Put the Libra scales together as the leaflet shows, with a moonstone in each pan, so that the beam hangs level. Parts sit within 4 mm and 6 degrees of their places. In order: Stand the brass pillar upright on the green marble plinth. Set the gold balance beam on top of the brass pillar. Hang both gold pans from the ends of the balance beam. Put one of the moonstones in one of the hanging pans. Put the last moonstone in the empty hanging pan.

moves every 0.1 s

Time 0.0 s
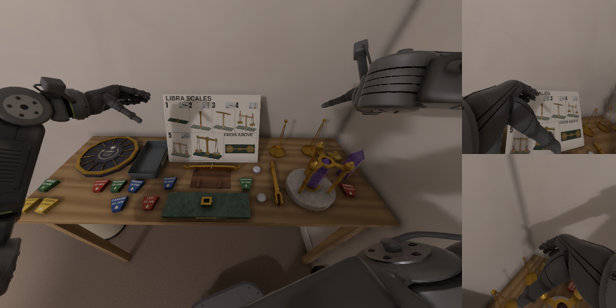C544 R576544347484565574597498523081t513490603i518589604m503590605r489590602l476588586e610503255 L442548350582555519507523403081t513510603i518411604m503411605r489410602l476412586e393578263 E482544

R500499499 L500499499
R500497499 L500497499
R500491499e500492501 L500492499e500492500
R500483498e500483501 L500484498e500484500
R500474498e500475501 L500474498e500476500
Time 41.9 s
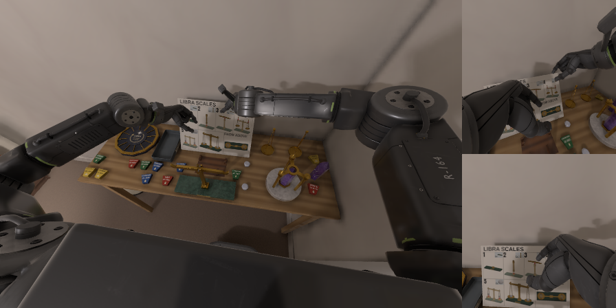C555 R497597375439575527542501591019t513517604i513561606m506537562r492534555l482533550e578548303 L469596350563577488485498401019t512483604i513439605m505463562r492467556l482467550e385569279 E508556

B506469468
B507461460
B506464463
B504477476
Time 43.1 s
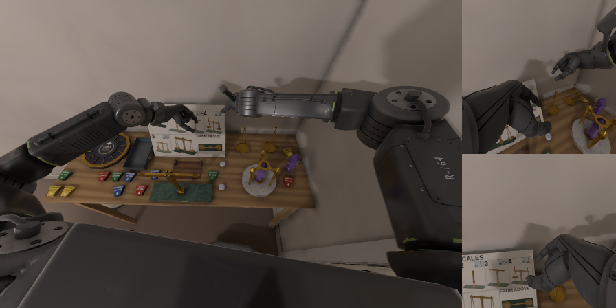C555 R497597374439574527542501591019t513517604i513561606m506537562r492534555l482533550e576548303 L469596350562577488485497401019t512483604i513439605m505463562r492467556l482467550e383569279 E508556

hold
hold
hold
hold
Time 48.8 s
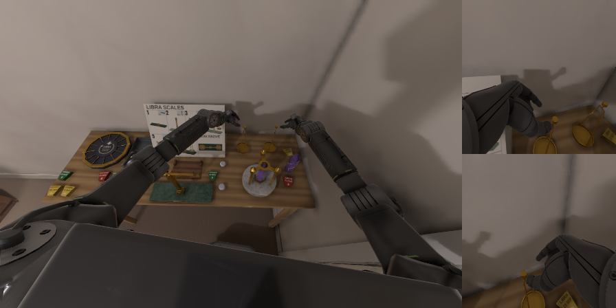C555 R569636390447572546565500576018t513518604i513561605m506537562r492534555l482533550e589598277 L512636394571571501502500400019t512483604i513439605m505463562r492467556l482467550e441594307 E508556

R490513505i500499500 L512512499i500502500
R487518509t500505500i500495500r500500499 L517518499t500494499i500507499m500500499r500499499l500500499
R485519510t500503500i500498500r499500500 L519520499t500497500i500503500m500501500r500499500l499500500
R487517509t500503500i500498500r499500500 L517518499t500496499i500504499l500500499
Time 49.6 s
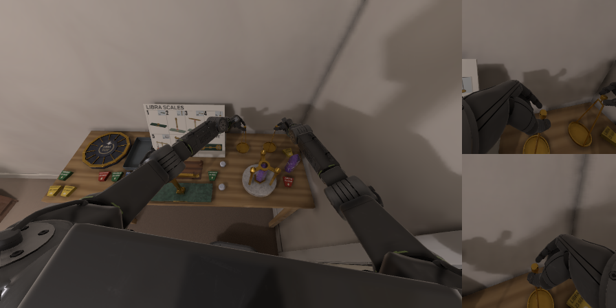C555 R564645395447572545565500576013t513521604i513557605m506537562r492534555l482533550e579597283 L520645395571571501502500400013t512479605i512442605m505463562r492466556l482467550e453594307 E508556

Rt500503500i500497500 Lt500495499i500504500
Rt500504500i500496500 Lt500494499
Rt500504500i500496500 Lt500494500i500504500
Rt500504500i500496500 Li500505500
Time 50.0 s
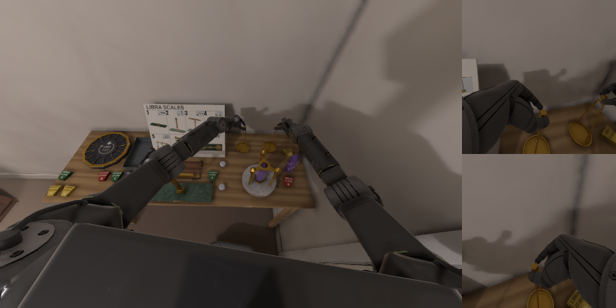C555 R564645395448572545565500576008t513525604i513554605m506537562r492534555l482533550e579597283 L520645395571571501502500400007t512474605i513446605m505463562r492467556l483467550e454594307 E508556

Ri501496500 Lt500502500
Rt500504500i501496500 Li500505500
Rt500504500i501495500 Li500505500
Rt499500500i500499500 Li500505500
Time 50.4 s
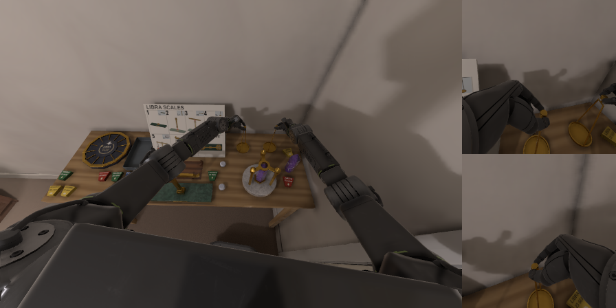C555 R564645395448572545565500576004t513527605i514550606m506537562r492534555l482533550e579597283 L520645395571571501502500400006t512476604i513451606m505463562r492467556l483467550e454594308 E508556

Rt500504498i500495498 Lt501496500i501503499
Rt501509497i501491497m500500497r500500498l501500498 Lt501491498i501506497m500500498r500499498l500500499
Rt501511496i501490496 Lt501487497i502509496m500500497r500500497l500500498
Rt501511497r500500497 Lt501489497
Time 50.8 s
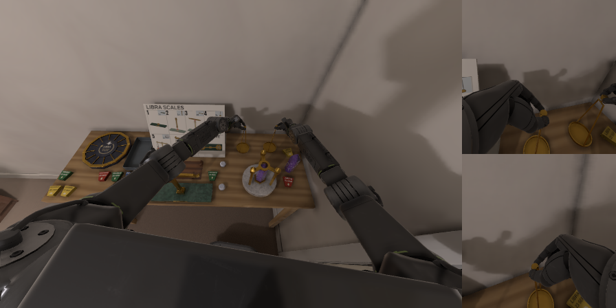C555 R564645395448572545565500576003t513528604i513549605m506537560r492534554l482533548e579597283 L520645395571571501502500400003t513473604i514452605m505463560r492466554l482467548e454594307 E508556

Ri502490497m500500497l500500498 Li502511496m500500497r500500498l501500498
Rr500500498 Lr500500498l501500498
Rm500500497r500500498l500500498 Lm500500497r500500498
Lr500500498l500500498
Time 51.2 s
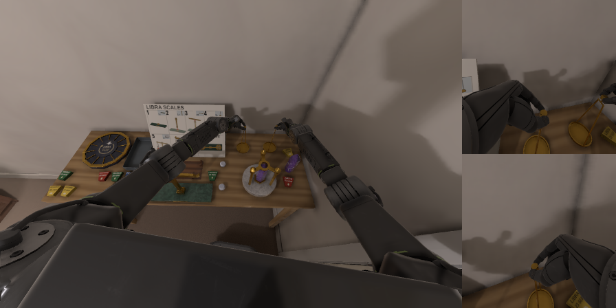C555 R564645395448572545565500576002t513528604i514549605m506537556r492534551l482533546e579597283 L520645395571571501502500400003t513473604i514452605m505463557r492467551l483467546e454594307 E508556

Ri501490496m500500497r499500498l500501498
Lm500500498r500500498l500500498
Rm500500498r500500498l500501498
hold
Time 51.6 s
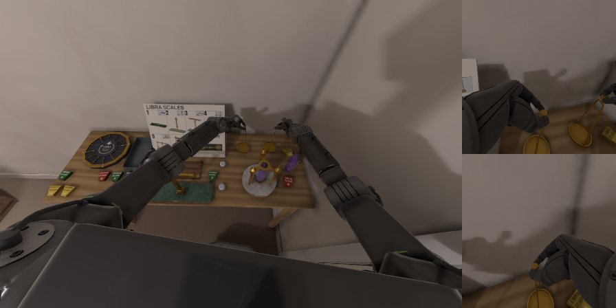C555 R564645395448572545565500576003t513528604i513549605m506537554r492534549l482534544e579597283 L520645395571571501502500400003t513473604i514452605m505463555r492467549l483467544e454594307 E508556

Rm500501499r500501498l500501498 Li501510496m500500498r500499498l500499499
hold
hold
L500498497
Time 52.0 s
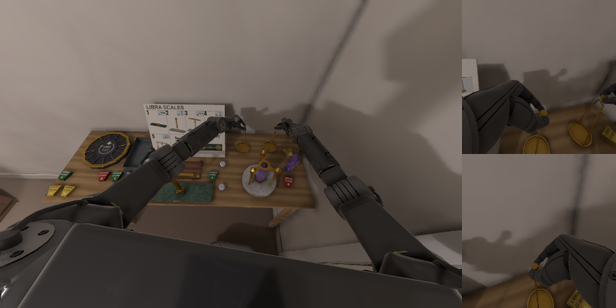C555 R564645395448572545565500576003t513528604i513549605m506538553r492535547l482535543e579597283 L520645395571571501502500400003t513474604i513452605m505463554r492466548l482466543e454594307 E508556

Rr500501500 Lm500499499r499499499l500499499e505501498
L500497497e509505495
Le512507493
Le514508492
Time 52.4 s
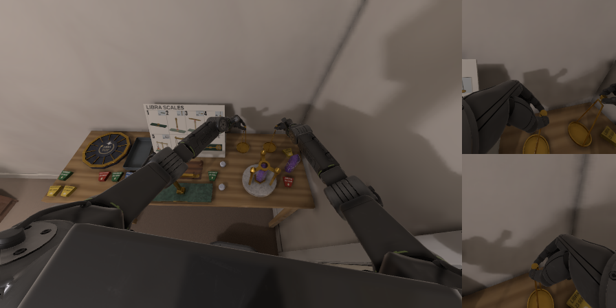C555 R564645394448572545565500576003t513528604i513549605m506538553r492535547l482535543e579597283 L520645395571571501501500400004t512474604i513452605m505462553r491465547l482465543e455596306 E508556

Le515507493
L499499497
hold
hold
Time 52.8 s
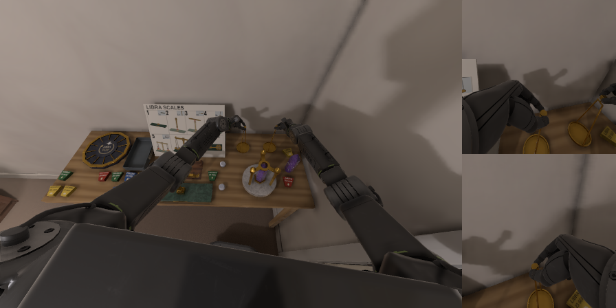C555 R564645395447572545565500576003t513528604i513549605m506538553r492535547l482535543e579597283 L520645394571571501502500400004t512474604i513452605m505462553r491465547l482465543e458598304 E508556

hold
hold
L499494498
L499490497
L497484494
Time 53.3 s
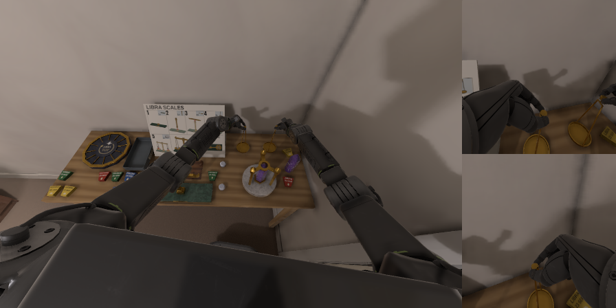C555 R564645394447572545565500576003t513528604i513549605m506538553r492535547l482535543e579597283 L520644394571571501502500400004t512474604i513452605m505462553r491465547l482465543e458598303 E508556

L495481489t502489497i502509497r500499500
L490478481
R499498498 L485478474
R499495498 L480475467
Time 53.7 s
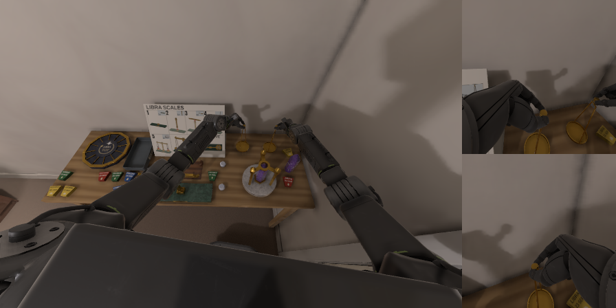C555 R564645394447572545565500576003t513528604i513549605m506538553r492535547l482535543e579597283 L517638390570571501502500400004t512473604i514452605m505462553r491464547l482465543e451603299 E508556

R498490498 L475474462e461518475
R495485497 L467475457e455517471
R491481494500499500500e508498498 L460478453500500500500e451514468
R483479491500498500500 L453480453
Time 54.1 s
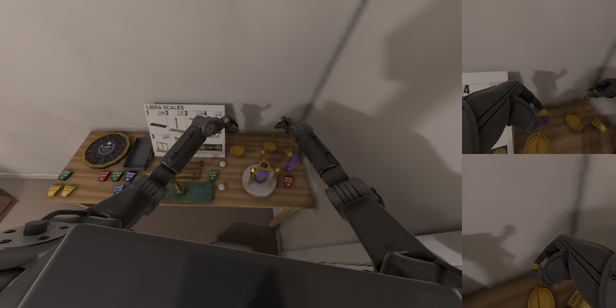C555 R562642394447572545565500576003t512528604i513549605m506538553r492535547l482535543e580598282 L508630377570571502503500400003t512473604i514452605m505462553r491464547l482465543e437610289 E508556

R475478487500497500500 L449480455
R466478483500496500500 L444480460499500499500
R460477480500495500500 L440480465
R452480475500494500500 L437480471499499500500
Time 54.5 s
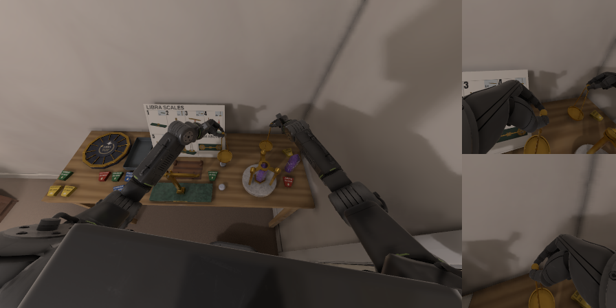C555 R553635390446572543562500578003t512528604i513549605m506538553r492535547l482535543e582600279 L490624365571571503504500400003t513473604i514451605m505462553r491464547l482465543e419611278 E508556

R445484471500493501500 L435480475500499500500
R441489467501493501500 L433481478500498500500
R440492464501493501500e488515489 L432482480500497500500
R441493462500492500500 L431484482500497500500
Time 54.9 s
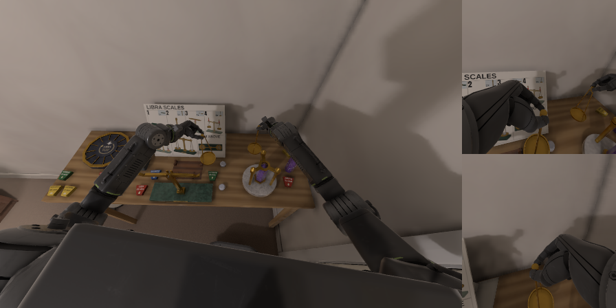C555 R534631380443572539556500583003t512528604i513549605m506538553r492535547l482535543e579605275 L469619358570571504506500400003t513473604i514451605m505462553r491464547l482465543e402604268 E508556

R442494460500492500500 L431485483500496500500
R445495457500492500500 L431486484500496500500
R447496454500492501500 L431488485500495500500
R449497451500492501500e487515484 L430490485500494500500
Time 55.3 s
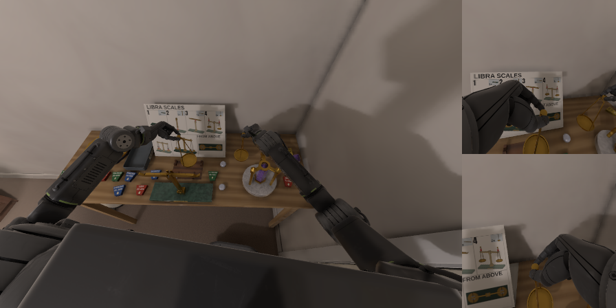C555 R516630367440572534549499587003t512528604i513549605m506538553r492535547l482535543e575610271 L447615353570571507511500401003t513473604i514451605m505462553r491464547l482465543e389593257 E508556

R451498449500492501500e488514483 L430493484500492500500
R454499447500492500500e488514482 L431497481500491500500t503490497
R457500445500492500500e488514480 L432502479501489500500
R460500443500493500500e489514477 L434507475501487500500
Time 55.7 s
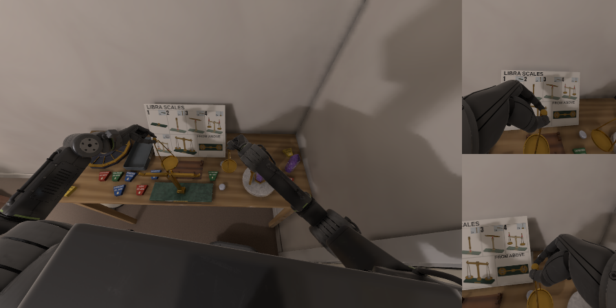C555 R500630351437572529541499591003t512528604i513549605m506538553r492535547l482535543e571615265 L424614348570571514520500402004t513473604i514452605m505462553r491464547l482465543e385587245 E508556

R463500442500493501500e489513476 L437512472500485501500
R465500446500494501500t503511497r500501499e487512478 L444519466500483501500
R466500452500494501500 L454525462500482501500
R469500459500495500500 L466527461500483500500
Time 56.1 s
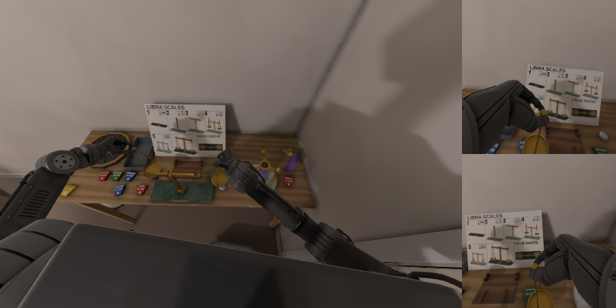C555 R487630334435572524535500594003t513528604i513549605m506538553r492536547l482535543e567619257 L406619339566571526536500407004t513473604i514452605m505462553r491464547l482465543e388590231 E508556

R473500465500496500500 L477526464500484500500
R478501473 L488523468500487500500
R481500481 L497521471500489500500
R485499489 L505516477500492500500
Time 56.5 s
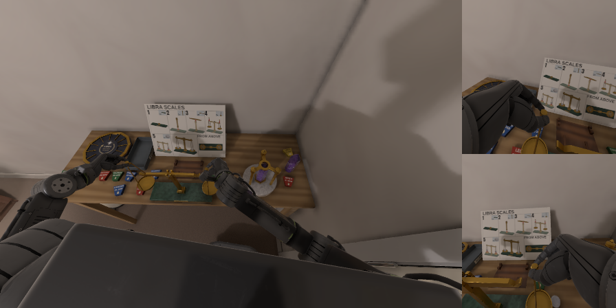C555 R479631324434572522531499595003t514528604i513549605m506538553r492536547l482535543e562621253 L400627329561571536550500414004t513473604i514452605m505462553r491464547l482465543e396594219 E508556

R489499494500499500500 L511512482500494500500
R493499497 L513507489
L512503494
L509500497
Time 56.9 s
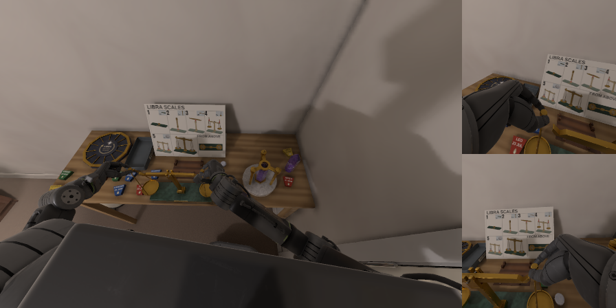C555 R475631323434572522531499595003t514528604i513549605m506538553r492536547l482535543e559622253 L403631325559571539555500416004t514473604i514452605m505462553r491464547l482465543e400596214 E508556

hold
hold
hold
Rt500511497
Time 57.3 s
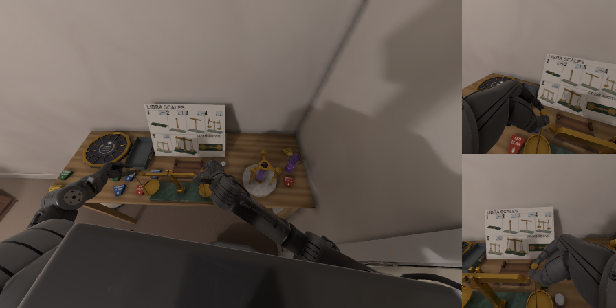C555 R475631323434572522531500595003t514528604i513549605m506538553r492536547l482535543e559622253 L404631325559571539555500416004t514473604i514452605m505462553r491464547l482465543e401597214 E508556

hold
hold
hold
R503499499 L502499500
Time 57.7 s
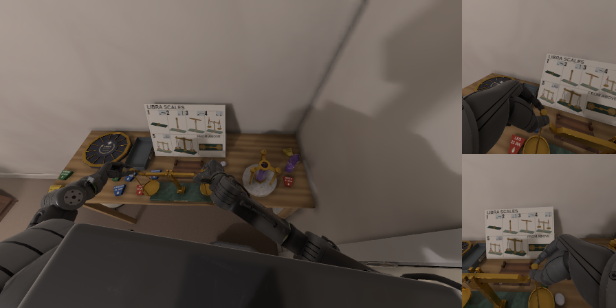C555 R475631323434572522531500595003t512528605i513549605m506538553r492536547l482535543e559622253 L404631325559571539555500416004t514473604i514452605m505462553r491464547l482465543e401597214 E508556

L503500500
R503499499
hold
hold
